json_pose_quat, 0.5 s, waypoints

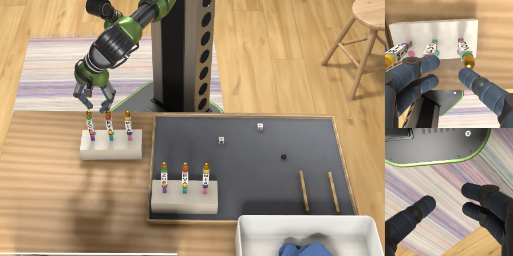R 74 -199 641, 0 0 -100, 100 0 0, 27, tips 0 -23 145, 12 22 147, -12 22 147. L 621 299 1011, 0 0 -100, 54 -84 0, 20, tips 0 19 145, 12 -18 147, -12 -18 146. Base. Camera 1330 1181 2102, -54 -42 -73, -63 78 2
{"right": {"position": [0.074, -0.199, 0.641], "rotation": [0.002, 0.706, 0.708, -0.001], "gripper": 0.027, "thumb": [0.000, -0.023, 0.145], "index": [0.012, 0.022, 0.147], "middle": [-0.012, 0.022, 0.147]}, "left": {"position": [0.621, 0.299, 1.011], "rotation": [0.002, -0.960, -0.281, 0.000], "gripper": 0.020, "thumb": [0.000, 0.019, 0.145], "index": [0.012, -0.018, 0.147], "middle": [-0.012, -0.018, 0.146]}, "base": [0.000, 0.000, 0.000]}

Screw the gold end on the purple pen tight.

{"right": {"position": [0.073, -0.199, 0.641], "rotation": [0.003, 0.706, 0.708, -0.001], "thumb": [0.000, -0.023, 0.146], "index": [0.012, 0.021, 0.147], "middle": [-0.012, 0.021, 0.147]}, "left": {"position": [0.571, 0.357, 1.006], "rotation": [-0.001, -0.978, -0.210, 0.000], "index": [0.012, -0.018, 0.146]}}
